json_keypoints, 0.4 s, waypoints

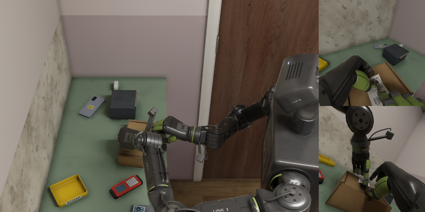R 485 -98 857, 81 -2 -58, 58 -3 81, 12, tips 14 26 124, 15 62 125, 7 43 74, -10 40 66, -22 40 59. L 553 -105 840, -7 -63 -78, -99 10 0, 12, tips 15 -25 126, 15 -62 126, 6 -44 74, -10 -40 66, -21 -39 59. Base. Camera 262 917 2001, 14 -71 -69, -98 -19 0
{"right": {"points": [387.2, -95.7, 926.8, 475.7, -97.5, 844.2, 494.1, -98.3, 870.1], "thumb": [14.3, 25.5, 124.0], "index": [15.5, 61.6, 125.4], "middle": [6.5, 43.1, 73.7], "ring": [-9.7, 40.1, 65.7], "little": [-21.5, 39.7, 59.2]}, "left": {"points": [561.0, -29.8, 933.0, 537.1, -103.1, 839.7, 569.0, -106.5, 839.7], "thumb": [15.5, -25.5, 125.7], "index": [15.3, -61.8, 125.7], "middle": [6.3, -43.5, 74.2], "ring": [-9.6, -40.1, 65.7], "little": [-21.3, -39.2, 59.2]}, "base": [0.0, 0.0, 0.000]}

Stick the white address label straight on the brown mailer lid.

{"right": {"points": [385.8, -95.2, 927.7, 475.0, -96.8, 846.1, 491.6, -97.6, 869.3], "thumb": [15.3, 28.5, 124.0], "index": [15.4, 61.5, 125.4], "middle": [6.5, 43.2, 73.4], "ring": [-9.8, 39.9, 66.3], "little": [-21.5, 38.7, 60.0]}, "left": {"points": [560.7, -31.0, 923.7, 541.3, -102.9, 828.9, 563.5, -105.2, 828.8], "thumb": [11.4, -36.9, 122.6], "index": [14.3, -63.2, 125.5], "middle": [6.3, -44.1, 73.6], "ring": [-9.7, -40.3, 65.4], "little": [-21.5, -38.9, 59.7]}, "base": [0.4, -0.4, 0.000]}
